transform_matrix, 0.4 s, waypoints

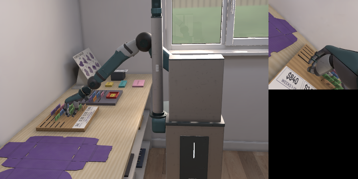R 51 674 75, 0 17 -98, 1 98 17, 9, tips 15 35 124, 24 59 125, 6 59 125. Base. Camera -1384 85 698, 94 14 -31, 14 -99 -4
matrix: -1.000 0.012 0.000 0.051 0.012 0.985 0.175 0.674 0.002 0.175 -0.985 0.075; gripper: 0.009; thumb: 0.015 0.035 0.124; index: 0.024 0.059 0.125; middle: 0.006 0.059 0.125
base: 0.000 0.000 0.000

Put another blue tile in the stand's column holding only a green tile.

matrix: -1.000 0.011 -0.001 0.051 0.010 0.985 0.173 0.674 0.003 0.173 -0.985 0.075; middle: 0.006 0.058 0.126
base: 0.034 0.000 0.000
